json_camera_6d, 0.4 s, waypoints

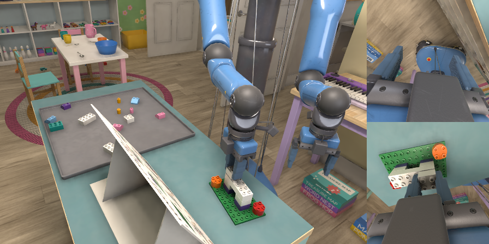R 143 137 755, -4 84 53, -36 -51 78, 30. L 381 135 812, -4 85 53, -96 -19 23, 94. Base. Camera 1394, 4 -85 -53
{"right": {"position": [0.143, 0.137, 0.755], "rotation": [-0.933, 0.160, -0.322, -0.357, -0.511, 0.782], "gripper": 0.030}, "left": {"position": [0.381, 0.135, 0.812], "rotation": [-0.291, 0.498, -0.817, -0.956, -0.188, 0.225], "gripper": 0.094}, "base": [0.000, 0.000, 0.000]}

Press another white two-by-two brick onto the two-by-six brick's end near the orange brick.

{"right": {"position": [0.143, 0.145, 0.761], "rotation": [-0.933, 0.160, -0.322, -0.357, -0.510, 0.782], "gripper": 0.000}, "left": {"position": [0.381, 0.135, 0.812], "rotation": [-0.291, 0.498, -0.817, -0.956, -0.188, 0.225], "gripper": 0.094}, "base": [0.000, 0.000, 0.000]}
